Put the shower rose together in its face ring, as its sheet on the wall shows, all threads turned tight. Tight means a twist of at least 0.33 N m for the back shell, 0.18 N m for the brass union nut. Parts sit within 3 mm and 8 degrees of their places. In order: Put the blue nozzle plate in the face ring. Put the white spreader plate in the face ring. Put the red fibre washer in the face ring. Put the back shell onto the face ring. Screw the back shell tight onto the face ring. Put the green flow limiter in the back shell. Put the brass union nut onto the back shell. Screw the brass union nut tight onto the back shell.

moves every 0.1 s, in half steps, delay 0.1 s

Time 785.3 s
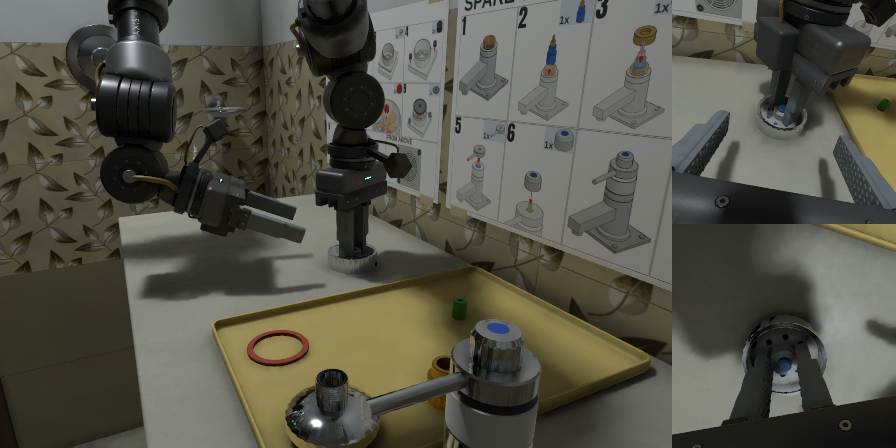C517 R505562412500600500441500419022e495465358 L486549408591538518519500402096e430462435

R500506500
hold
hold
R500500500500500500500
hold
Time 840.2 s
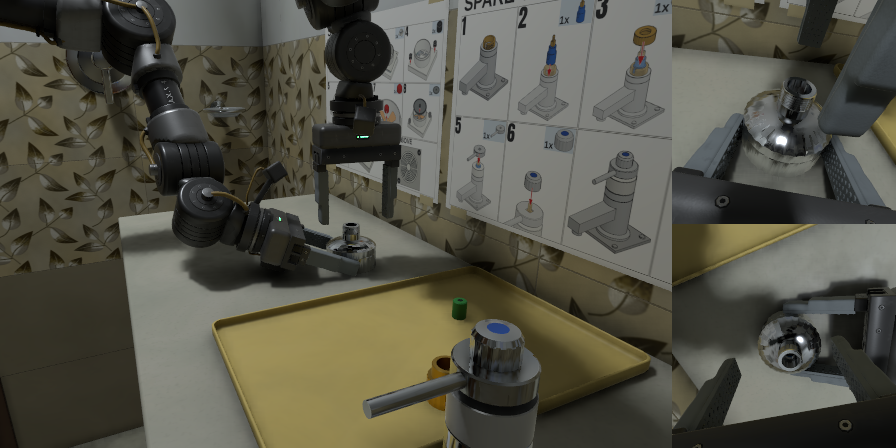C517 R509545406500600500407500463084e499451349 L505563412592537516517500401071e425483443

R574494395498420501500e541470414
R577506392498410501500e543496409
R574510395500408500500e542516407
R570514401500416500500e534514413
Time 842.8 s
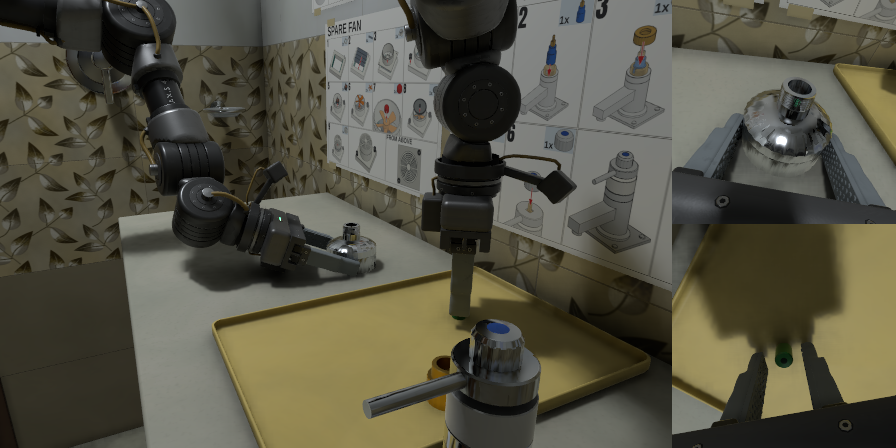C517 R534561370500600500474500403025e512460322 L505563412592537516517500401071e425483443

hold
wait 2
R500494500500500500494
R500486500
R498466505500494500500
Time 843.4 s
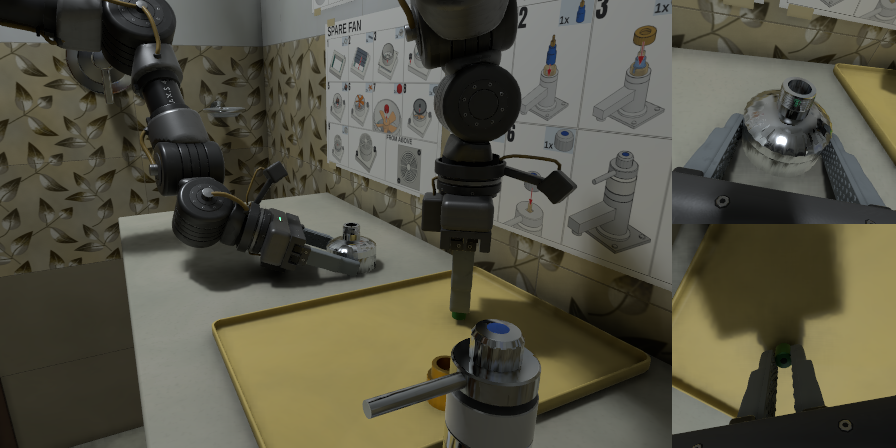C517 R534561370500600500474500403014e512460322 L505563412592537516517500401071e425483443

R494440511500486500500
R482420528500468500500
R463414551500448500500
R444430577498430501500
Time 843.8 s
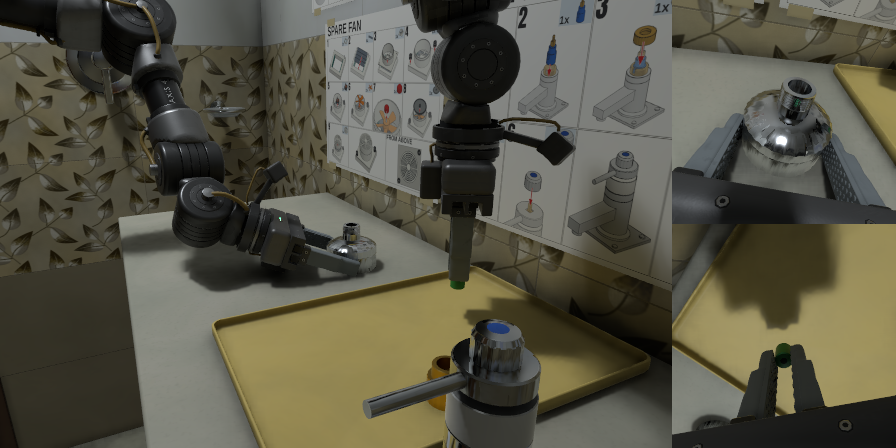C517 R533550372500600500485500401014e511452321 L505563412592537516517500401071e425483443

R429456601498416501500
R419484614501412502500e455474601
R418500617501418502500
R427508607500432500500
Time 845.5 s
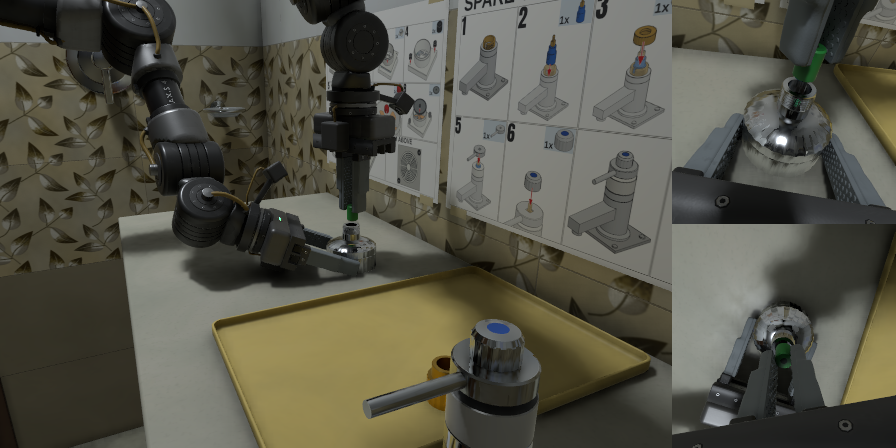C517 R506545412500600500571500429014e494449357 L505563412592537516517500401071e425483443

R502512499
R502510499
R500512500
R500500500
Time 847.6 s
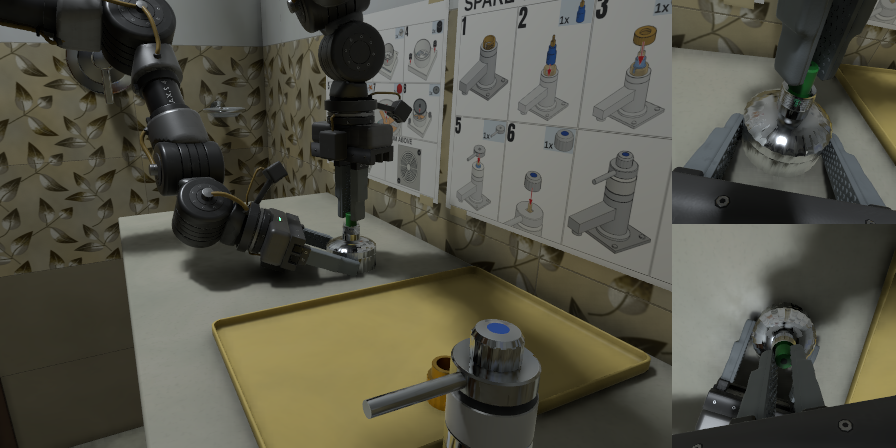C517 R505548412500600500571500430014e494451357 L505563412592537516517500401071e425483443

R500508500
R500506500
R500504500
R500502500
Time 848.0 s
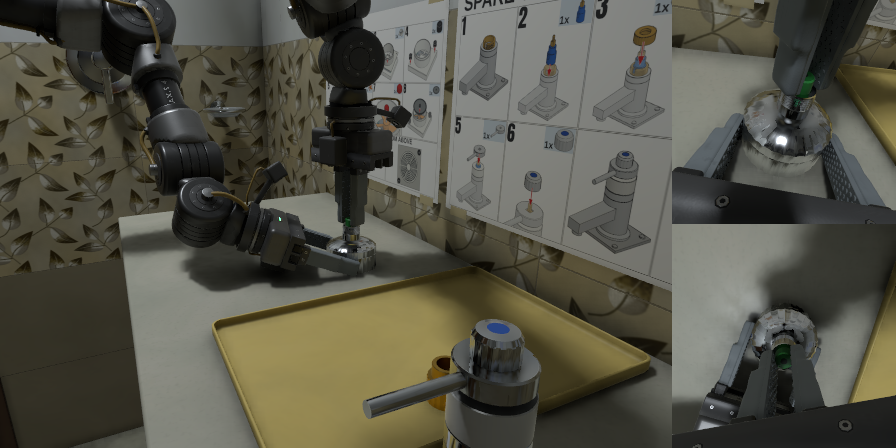C517 R505550412500600500571500430014e494452357 L505563412592537516517500401071e425483443

hold
hold
R500502500498500501510
hold
R500502500500500500500
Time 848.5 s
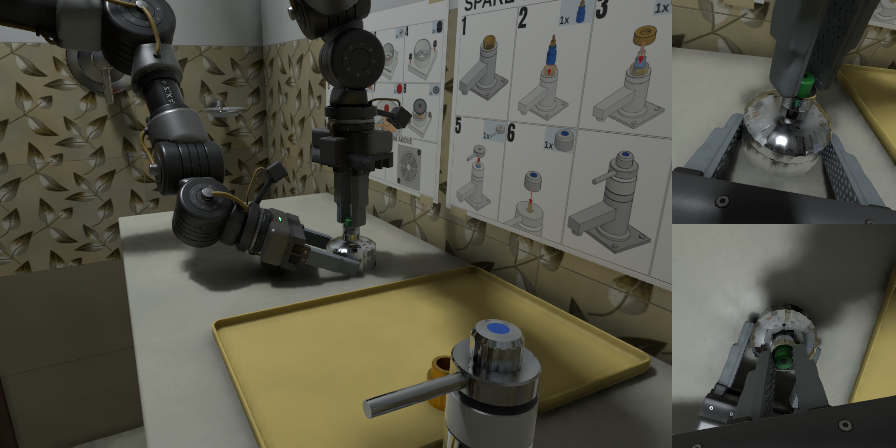C517 R505550412500600500571500429024e494452357 L505563412592537516517500401071e425483443

hold
R500492500
R500478500
R505464481500496500500
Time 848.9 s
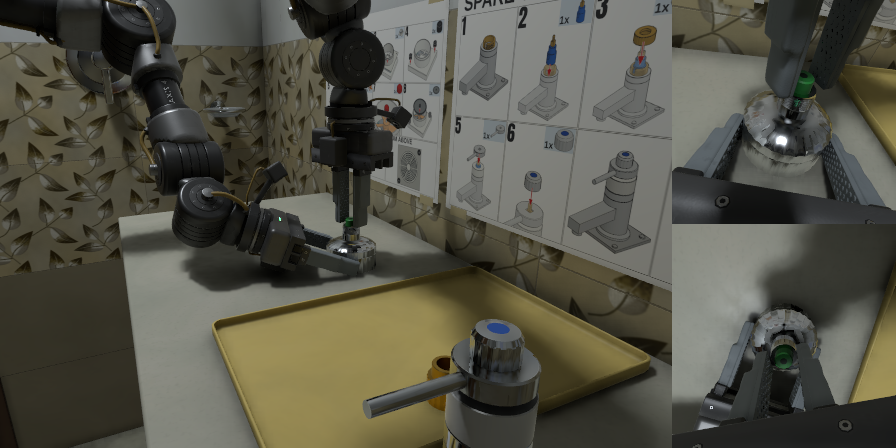C517 R505549412500600500571500430024e494452357 L505563412592537516517500401071e425483443

R514458442500490500500
R523466404500478500500
R529484382501460502500
R530500371499446503500e553484383
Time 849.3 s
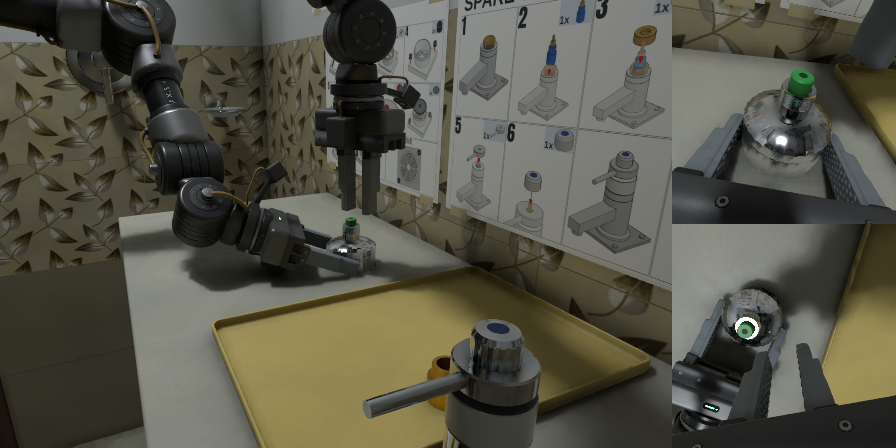C517 R509542395501600500581500441024e503443341 L505563412592537516517500401071e425483443

R530508369499440503500e549502378
R530510371500438500500e542512377
R530510371500438500500e531506377
R530508369500438500500e523512374
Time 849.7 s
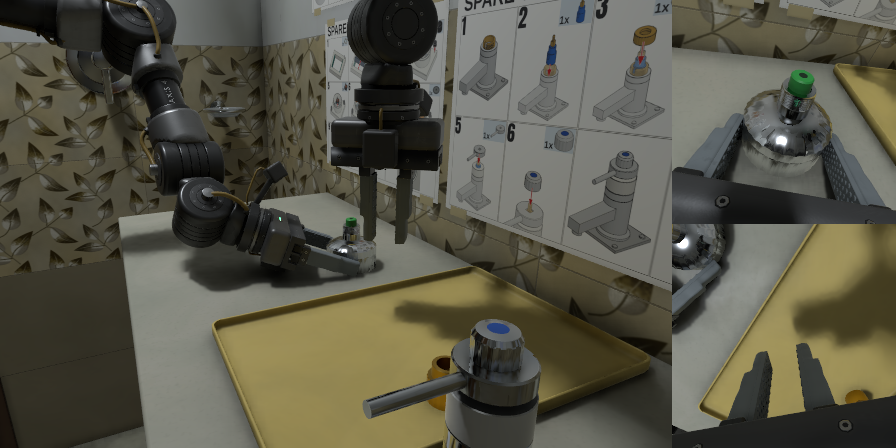C517 R514544372500600500597500475024e510444322 L505563412592537516517500401071e425483443

R530508369498438501500e514514374
R529512373498444501500e508528379
R528516385498454501500
R522520405498468501500
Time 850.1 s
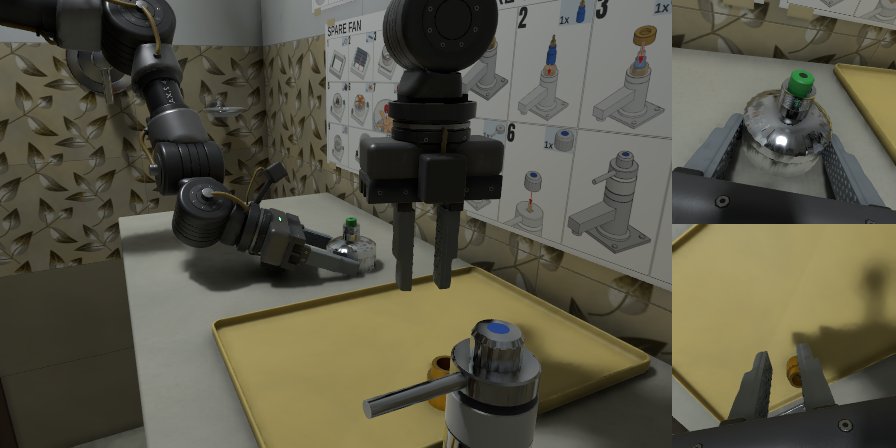C517 R520546346500600500599500516024e513447296 L505563412592537516517500401071e425483443

R513524440500484500500
R506520469e499524472
hold
R501502497
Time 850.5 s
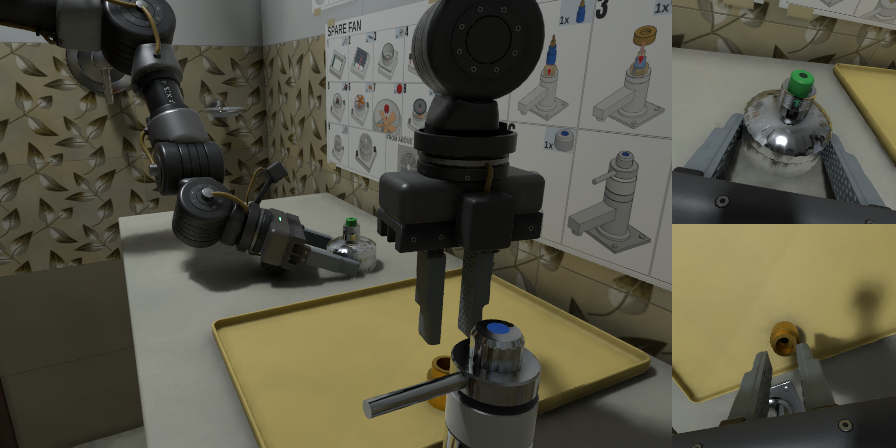C517 R523550335500600500597500526024e512451283 L505563412592537516517500401071e425483443

hold
R500500500
R501502502500500500524
R501512502
R498524501
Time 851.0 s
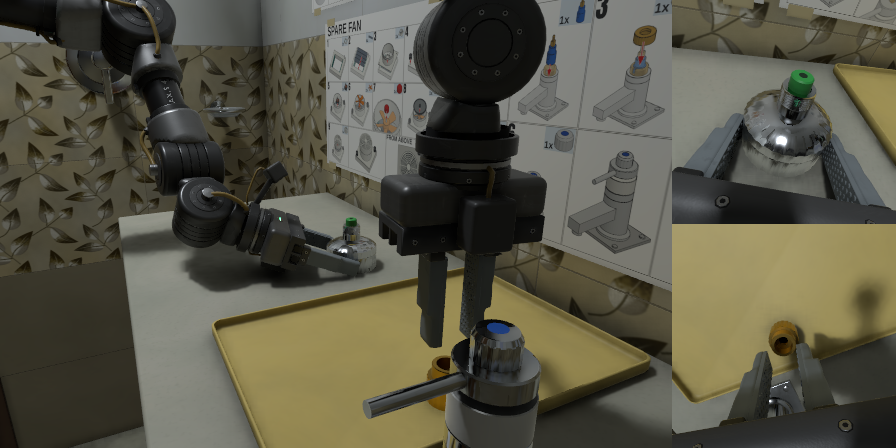C517 R523550335500600500597500526024e512452282 L505563412592537516517500401071e425483443

R498542501
R500552500
R500544500
R500528500
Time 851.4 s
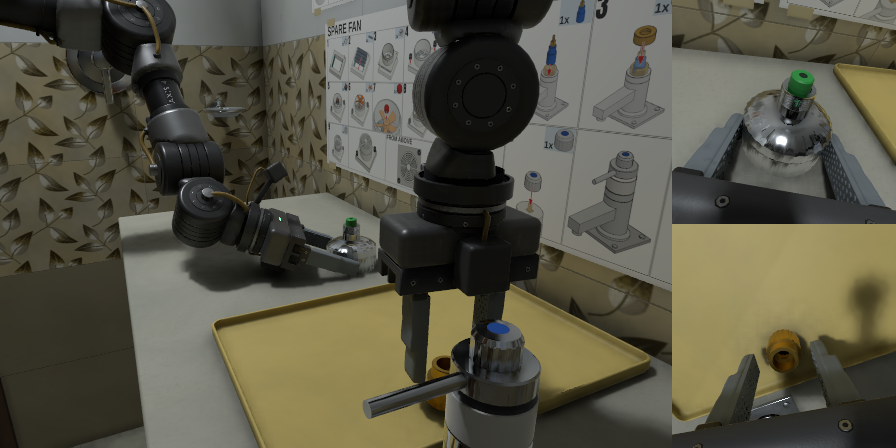C517 R523559335499600500597501526048e513456284 L505563412592537516517500401071e425483443

R498512501
R498504501
hold
hold
hold
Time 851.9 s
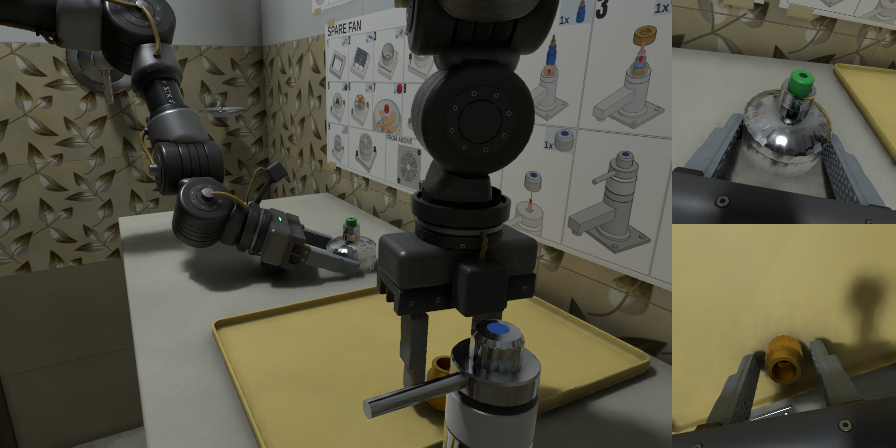C517 R523561335500600500597500526048e513459285 L505563412592537516517500401071e425483443

R500500500500500500478
hold
hold
hold
hold
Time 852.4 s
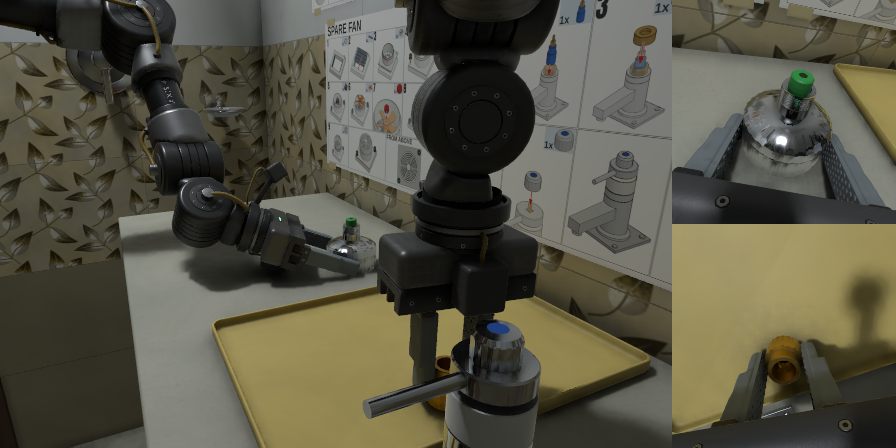C517 R523562335500600500597500526032e513459285 L505563412592537516517500401071e425483443

hold
R500498500
R500490500500500500490
R499478503
R497452508
R495428518500496500500
R491412543500488500500
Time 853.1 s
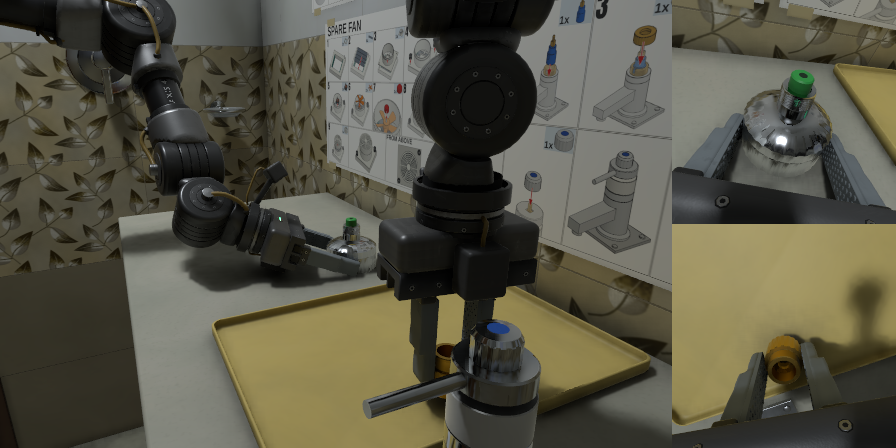C517 R522557335500600500597500526032e513456284 L505563412592537516517500401071e425483443

R483416571498476501500
R476440605497460499500
R471466627500446500500
R466488637500434500500
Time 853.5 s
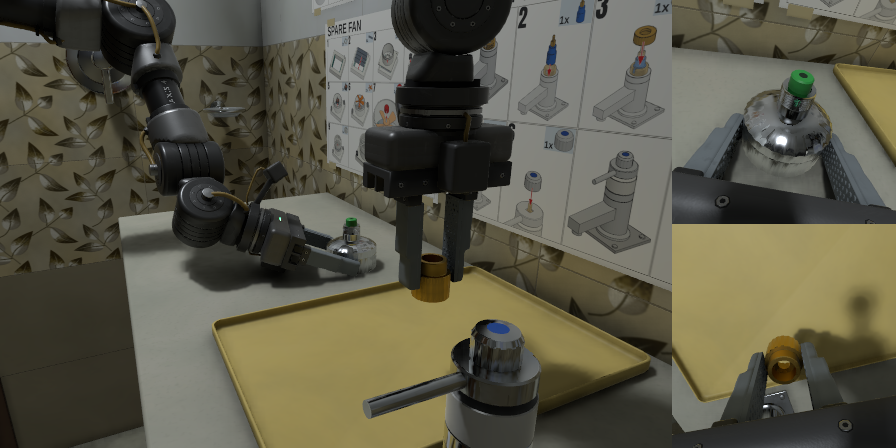C517 R519541352500600499589500546032e513446300 L505563412592537516517500401071e425483443

R466496642500428500500
R463500645500426500500
R464500642502428499500
R467502639502434499500
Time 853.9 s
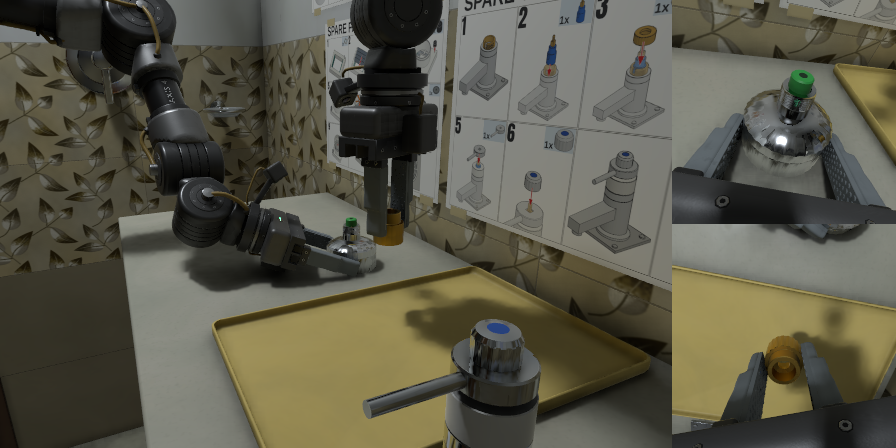C517 R512540381500600499556501583032e508445329 L505563412592537516517500401071e425483443

R469506632502442499500
R471512613500458500500
R478518588500472500500
R488518558502486499500
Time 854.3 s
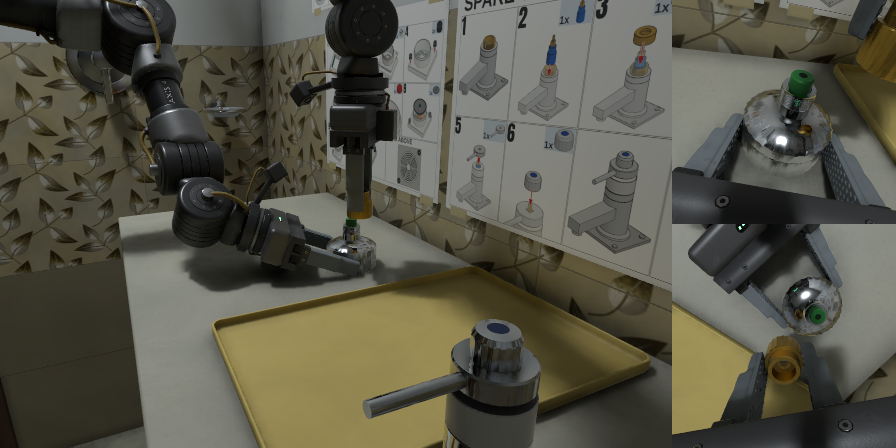C517 R506542406500600499523501597032e497448352 L505563412592537516517500401071e425483443

R494514531
R498508510
hold
hold
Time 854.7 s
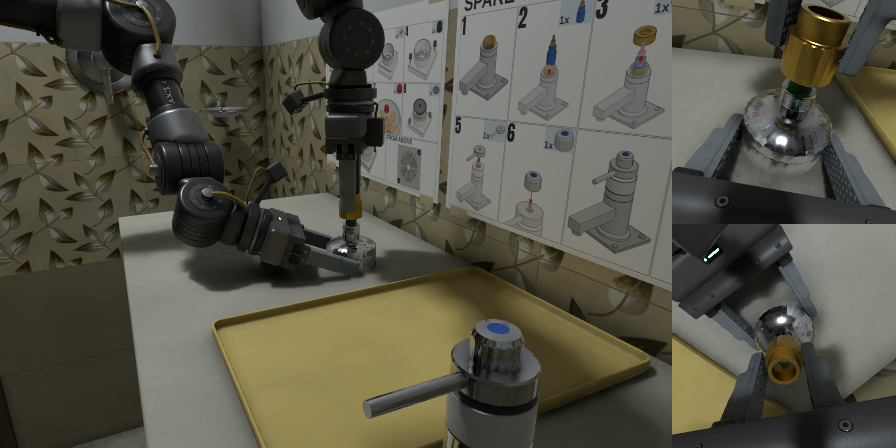C517 R505544412500600500519500598032e495450356 L505563412592537516517500401071e425483443

hold
hold
R502502499
R503506501
R501510502
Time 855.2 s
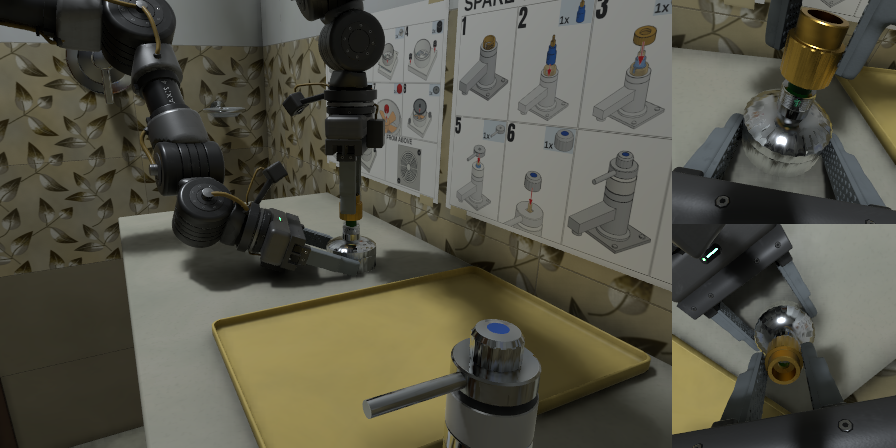C517 R505545412500600500519500598032e495450356 L505563412592537516517500401071e425483443

R500512500
R500512500
R500510500
R500510500
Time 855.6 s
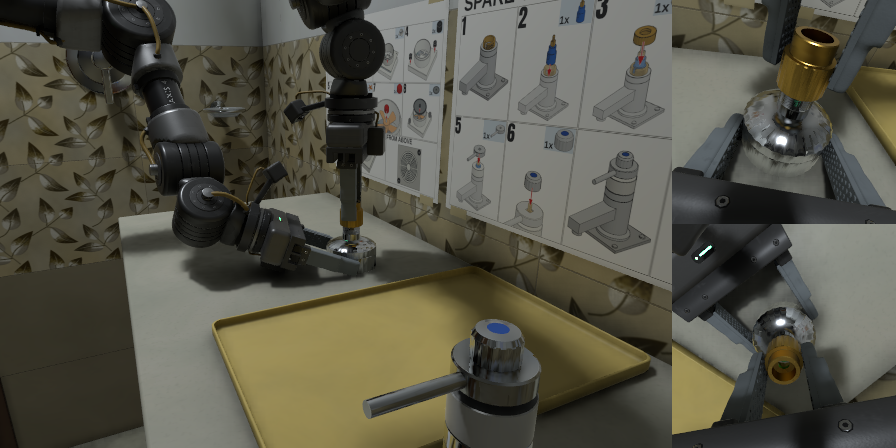C517 R505548412500600500519500598032e495452356 L505563412592537516517500401071e425483443

R500510500
hold
R500502500
hold
hold
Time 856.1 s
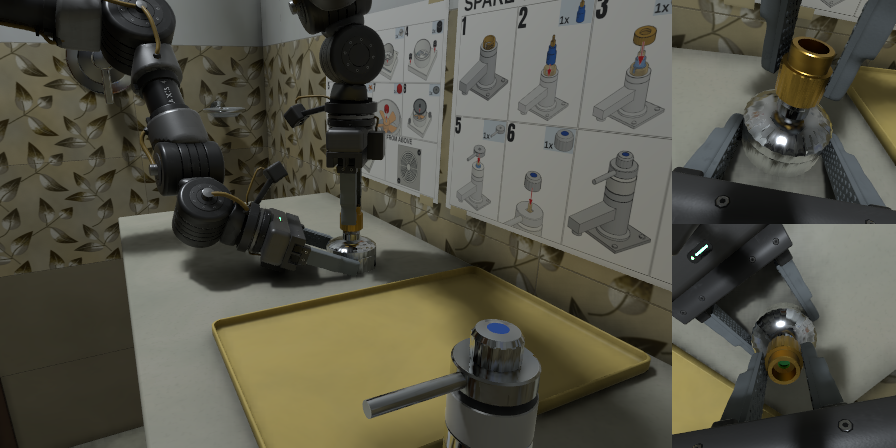C517 R505549412500600500519500598032e495453356 L505563412592537516517500401071e425483443

R500502500500544500500
R500502500500590500500
R500502500500616500500
R500502500500616500500
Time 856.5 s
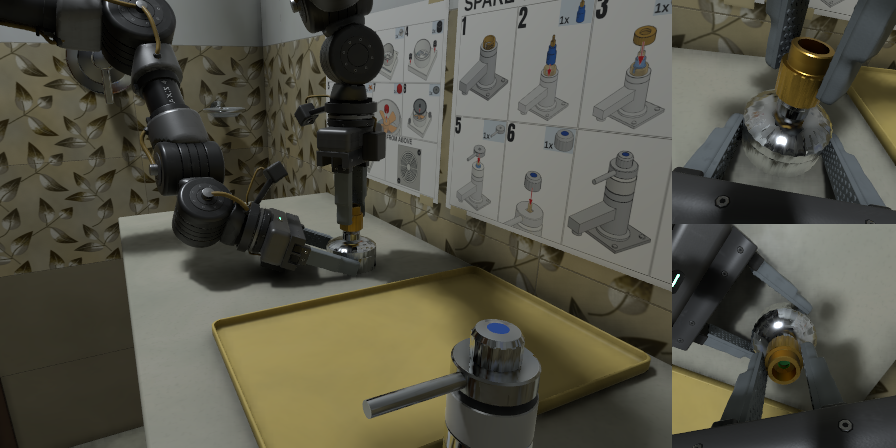C517 R505549412500600500555500584032e495455356 L505563412592537516517500401071e425483443

R500502500500616500500e507520495
R500502500500616500500e505508496
R500502500500618500500e500504500
R500502500500618500500e500502500
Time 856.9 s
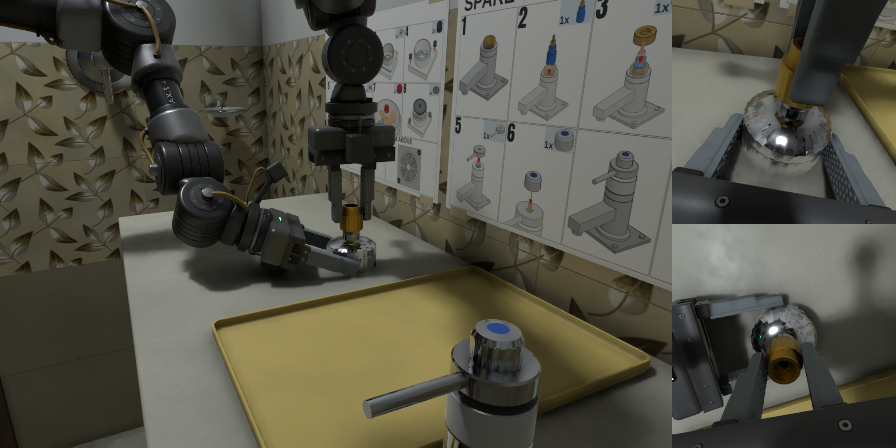C517 R505549412500600500598500519032e496459355 L505563412592537516517500401071e425483443

R500502500500618500500e500500500
R500502500500616500500e500498500
R500502500500616500500
R500502500500614500500e500500500
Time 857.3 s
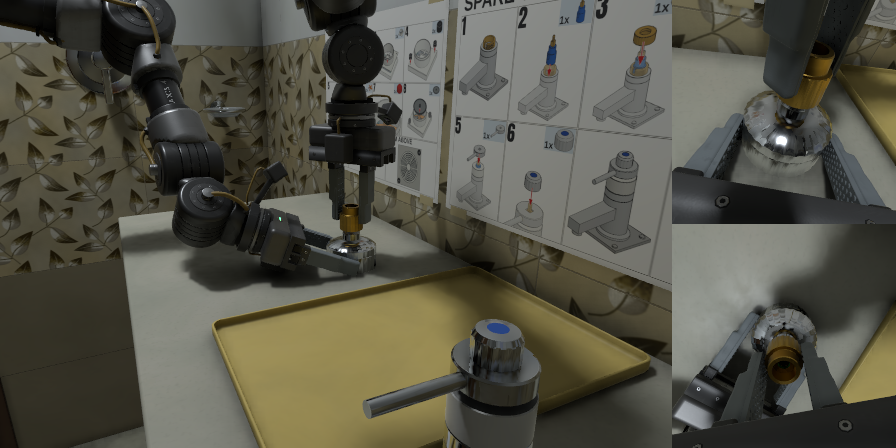C517 R505549412500600500580500441032e496458355 L505563412592537516517500401071e425483443

R500502500500616500500e500496500
R500502500500616500500e498500501
R500502500500616500500e501504497
R500502500500616500500e498504501
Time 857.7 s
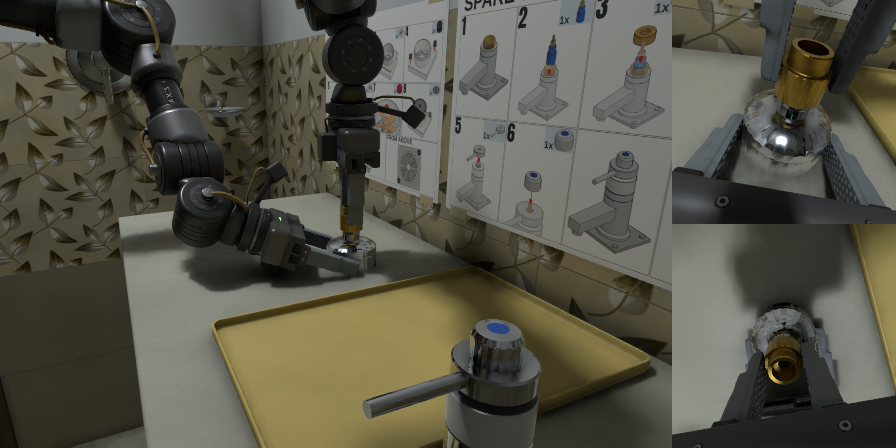C517 R505549412500600500513500401032e496459355 L505563412592537516517500401071e425483443

R500502500500616500500e498502501
R500502500500616500500e500498500
R500502500500616500500e500502500
R500502500500616500500e500502500
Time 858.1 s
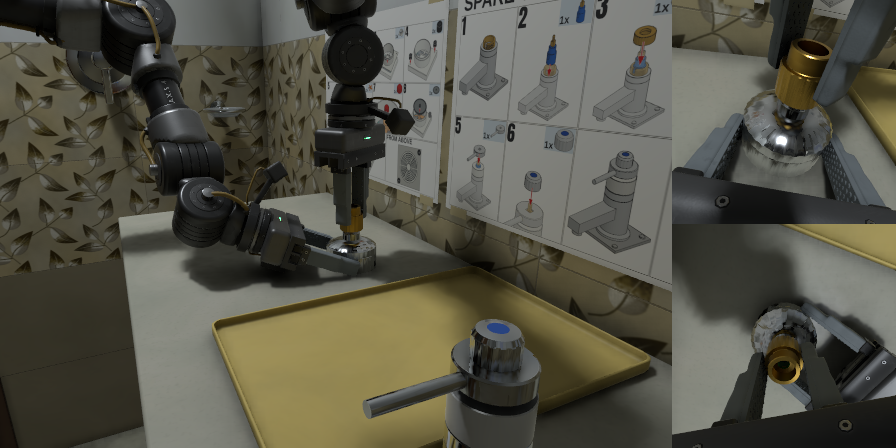C517 R505549412500600500437500422032e497459355 L505563412592537516517500401071e425483443

R500502500500616500500e500502500
R500502500500618500500e498502501
R500502500500616500500e497502503
R500502500500616500500e495500502
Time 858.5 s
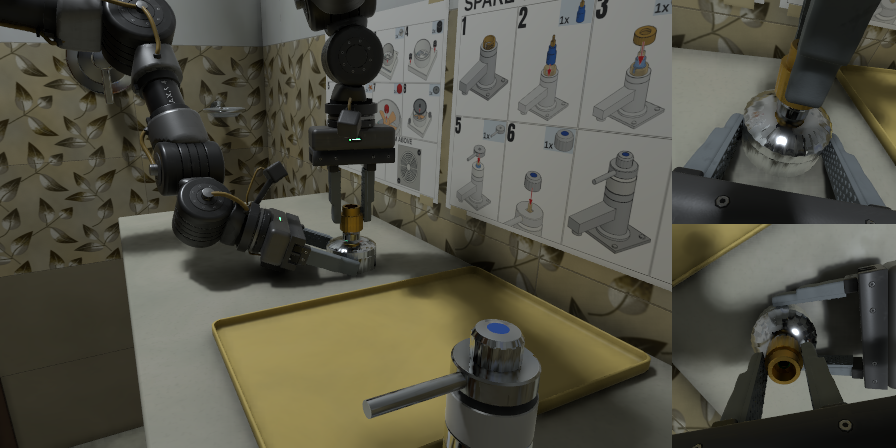C517 R505549412500600500400500493032e497459355 L505563412592537516517500401071e425483443

R500502500500616500500e500502500
R498502501500614500500e500504500
R500502500500614500500
R500502500500608500500e504512498
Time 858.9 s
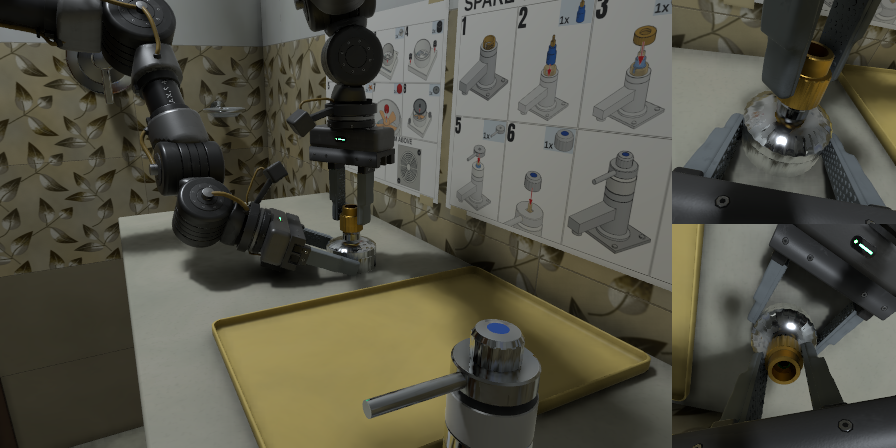C517 R505549412500600500426500567032e496459355 L505563412592537516517500401071e425484443

R500502500500572500500
hold
hold
hold
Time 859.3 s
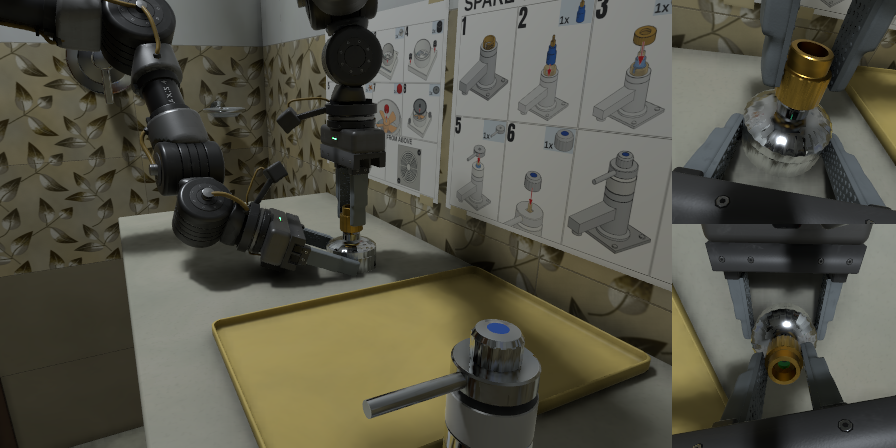C517 R505549412500600500460500592032e497461355 L505563412592537516517500401071e425483443

R500500500500500500500
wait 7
R500500500500500500510
R500500500500500500509
hold
hold
R500500500500490500500
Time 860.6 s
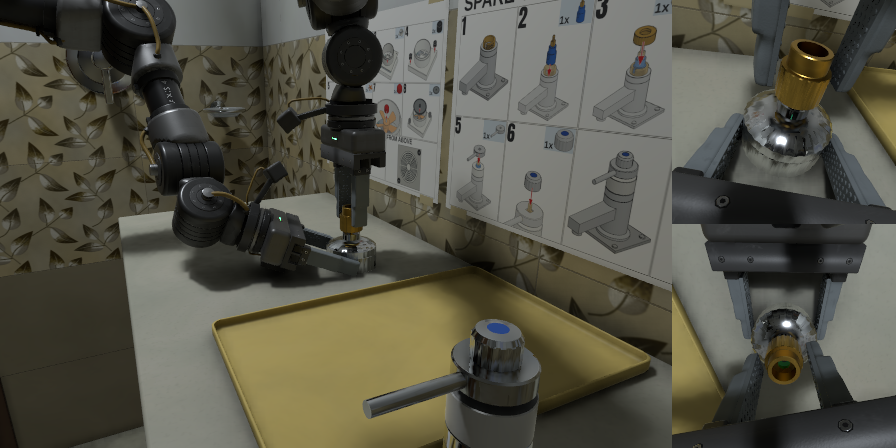C517 R505549412500600500460500592041e497461355 L505563412592537516517500401071e425483443

R500500500500448500500
R500500500500408500500
R500500500500386500500
R498500501500382500500e491468508
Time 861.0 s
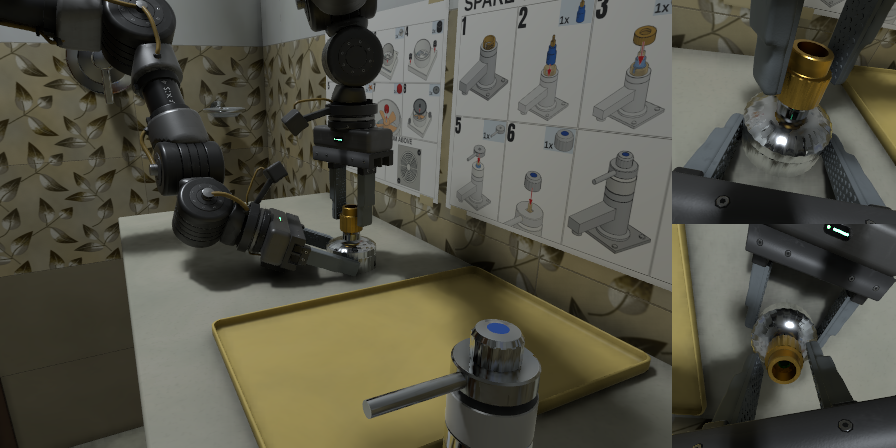C517 R505549412500600500426500567041e497460355 L505563412592537516517500401071e425483443

R500500500500380500500
R500500500500382500500
R500498500500382500500
R500498500500382500500
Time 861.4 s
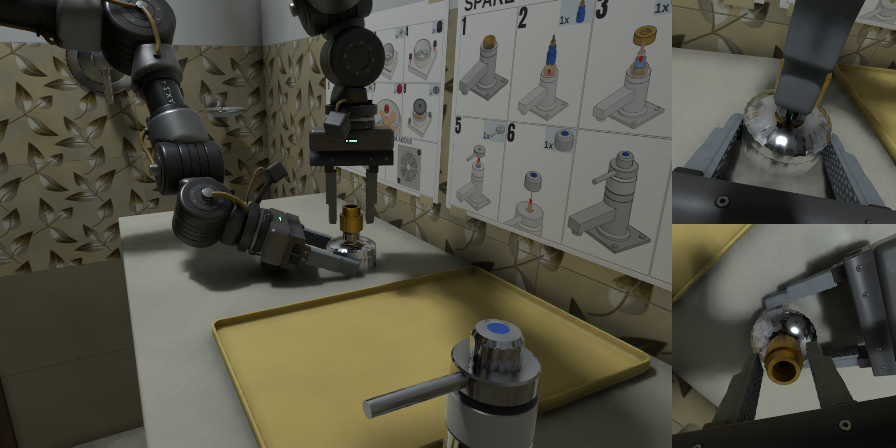C517 R505549412500600500401500490041e495454356 L505563412592537516517500401071e425483443

R499500498500382500500e495488504
R500498500500382500500e500498500
R500500500500382500500e500500500
R500500500500382500500e500500500
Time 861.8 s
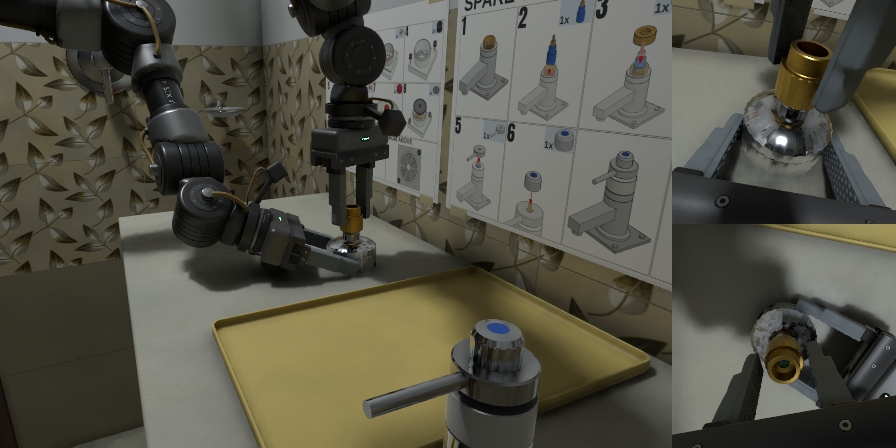C517 R505549412500600500449500414041e494451357 L505563412592537516517500401071e425483443

R500500500500382500500e500500500
R500498500500382500500e500500500
R500500500500382500500e500500500
R500498500500382500500e500500500
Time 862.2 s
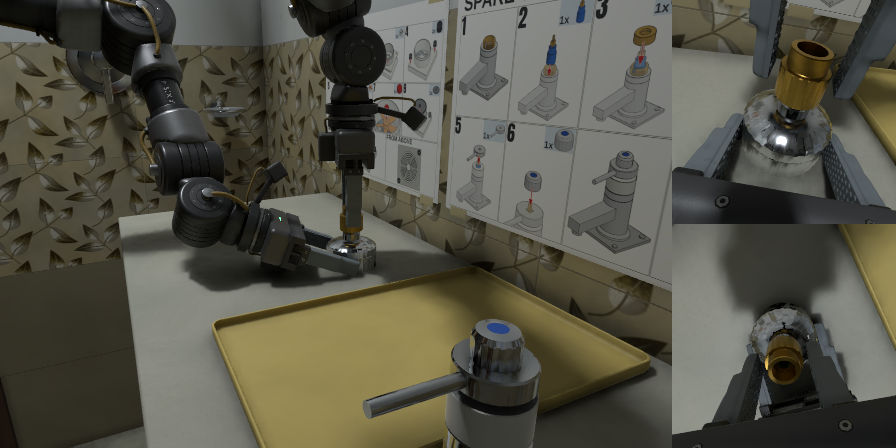C517 R505549412500600500528500404041e494451357 L505563412592537516517500401071e425483443

R500500500500380500500e500500500
R500500500500380500500e501498497
R500498500500380500500e500500500
R500498500500380500500e500500500
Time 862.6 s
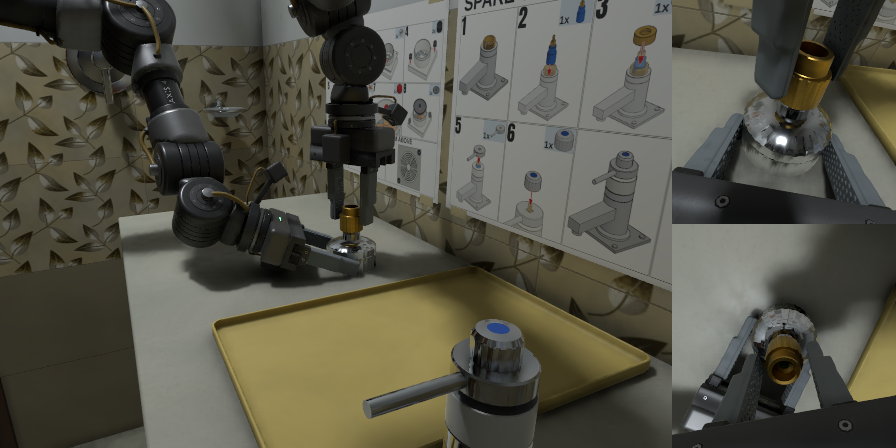C517 R505549412500600500585500447041e494451357 L505563412592537516517500401071e425483443

R500500500500382500500e500500500
R500500500500382500500e500500500
R500500500500382500500e500500500
R500498500501382502500e500498500
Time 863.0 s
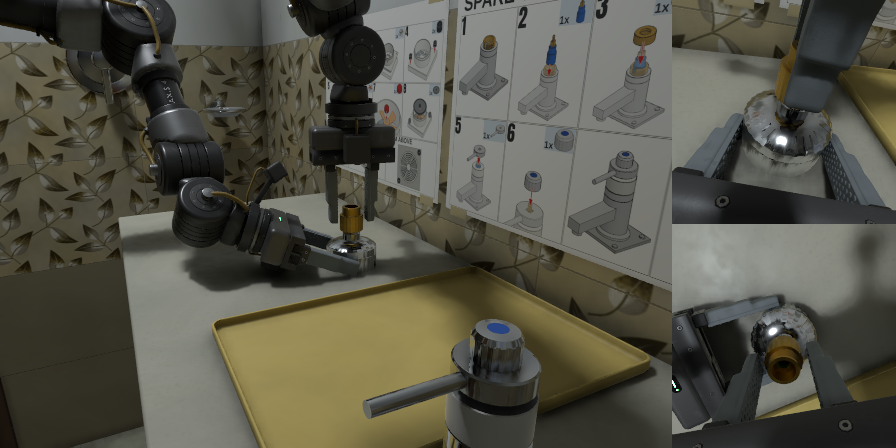C517 R505549412500600500596500528041e494451357 L505563412592537516517500401071e425483443

R500500500501382502500e500498500
R500498500500382500500e498494501
R499500498500382500500
R498498501500390500500
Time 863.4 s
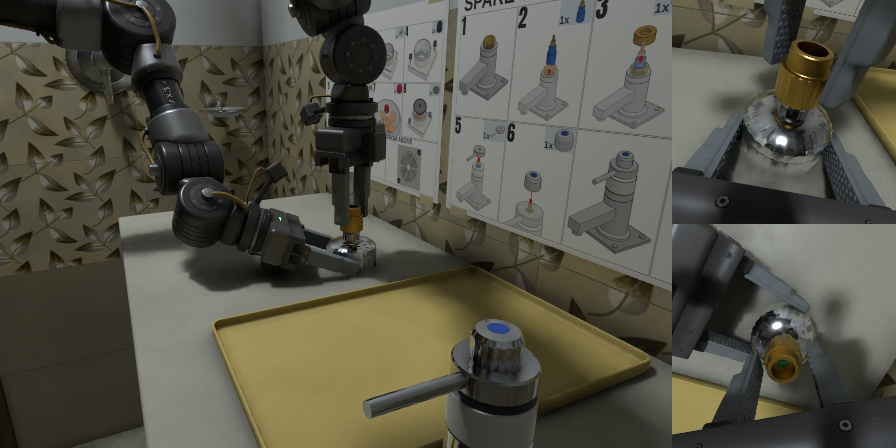C517 R505549412500600500545500589041e494450357 L505563412592537516517500401071e425483443

R500498500500432500500
R500500500500474500500
hold
R500500500
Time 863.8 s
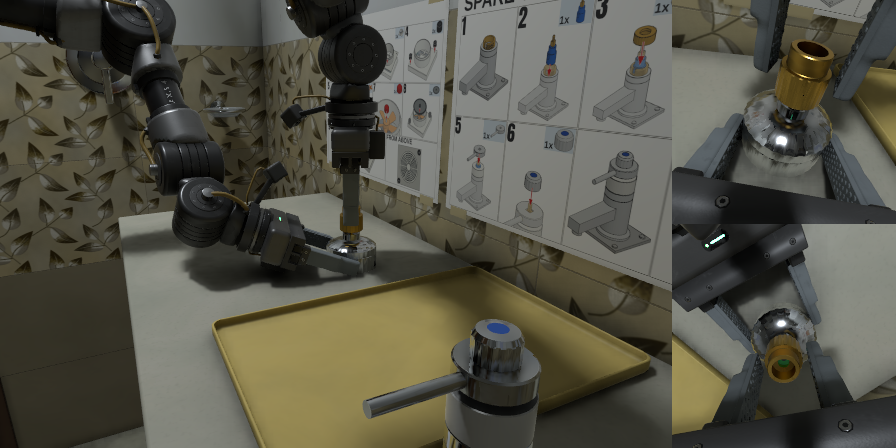C517 R505549412500600500506500600041e492447358 L505563412592537516517500401071e425483443

R500500500500500500460
hold
hold
hold
hold
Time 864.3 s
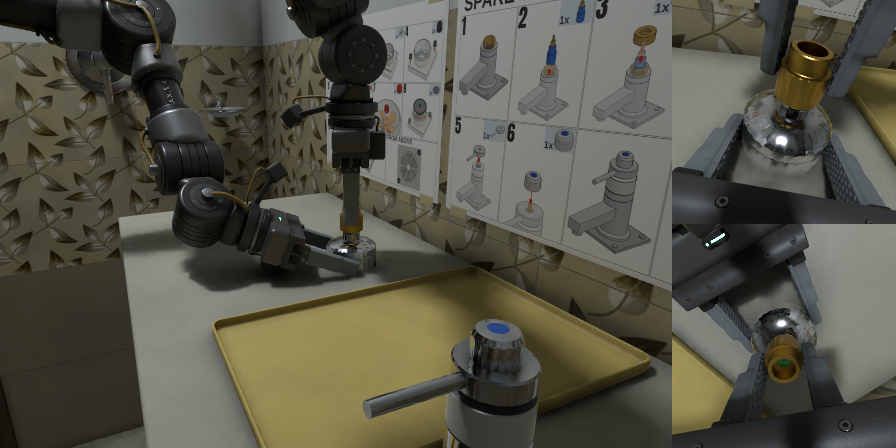C517 R505549412500600500506500600032e492447358 L505563412592537516517500401071e425483443

R500500500500530500500
R498500501500572500500
R498500501500604500500
R500500500500614500500
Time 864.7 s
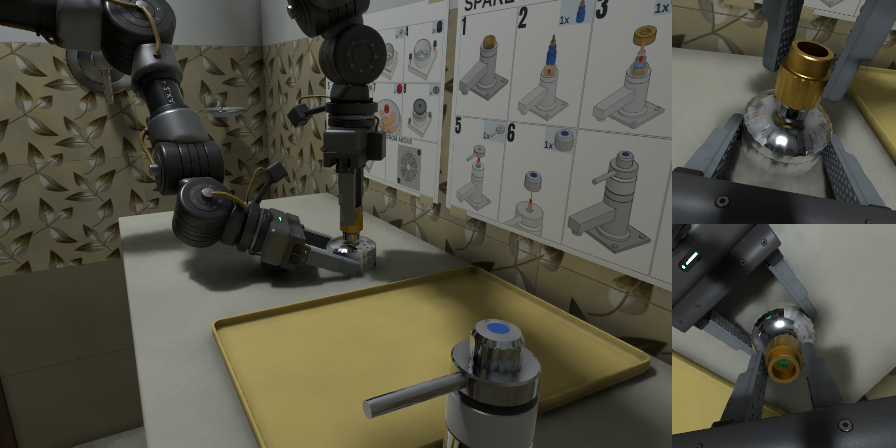C517 R505549412500600500546500589032e494450357 L505563412592537516517500401071e425483443

R500500500500616500500
R500500500500616500500
R498500501500616500500
R498500501500616500500
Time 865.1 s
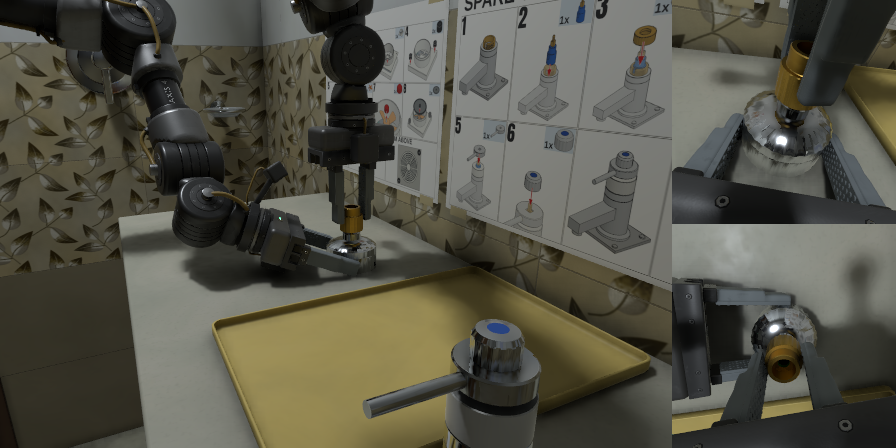C517 R505549412500600500593500538032e495454356 L505563412592537516517500401071e425483443

R500500500500616500500
R500500500500618500500e505510496
R500500500500616500500e498502501
R500500500500616500500e498498501
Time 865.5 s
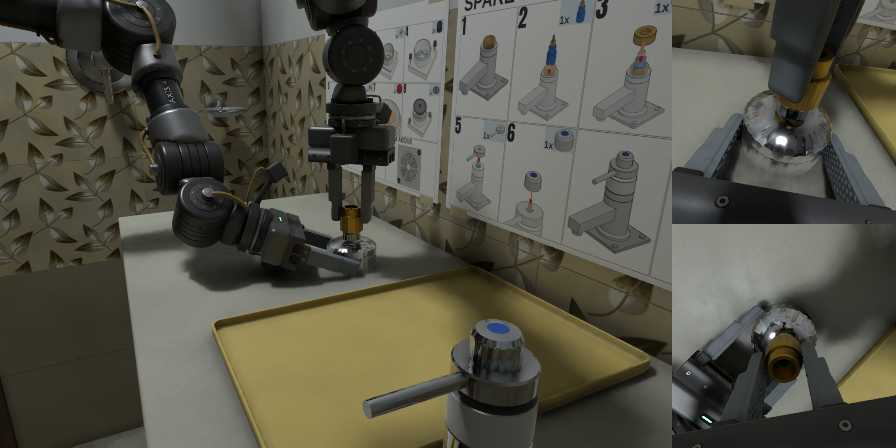C517 R505549412500600500586500449032e496459355 L505563412592537516517500401071e425483443

R500500500500616500500e498498501
R500500500500616500500e498498501
R500500500500618500500e498500501
R500500500500616500500e498500501
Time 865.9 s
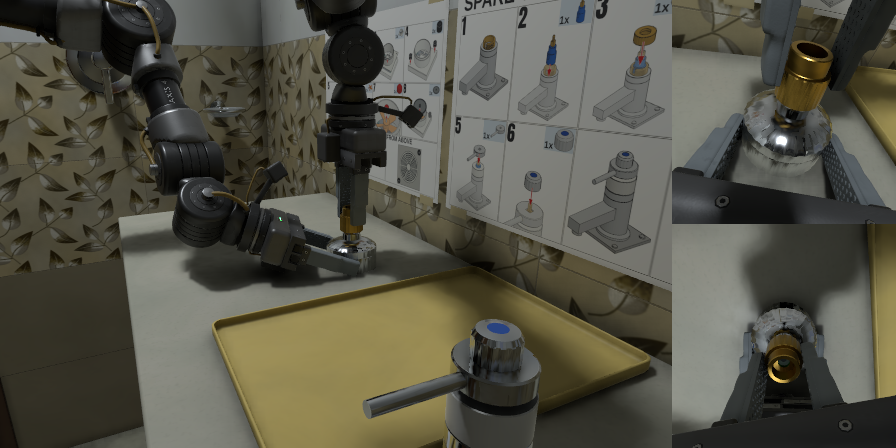C517 R505549412500600500532500405032e496458355 L505563412592537516517500401071e425483443

R500500500500616500500e500500500
R500500500500616500500e498502501
R500500500500616500500e500502500
R500500500498616501500e499498503
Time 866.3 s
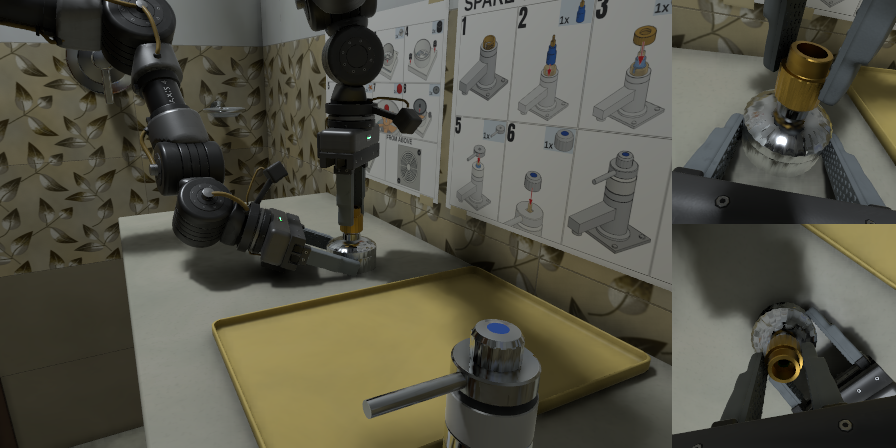C517 R505549412500600500453500412032e497459355 L505563412592537516517500401071e425483443

R500500500498616501500
R500500500500618500500e498500501
R500500500500616500500e500498500
R500500500500616500500e500498500
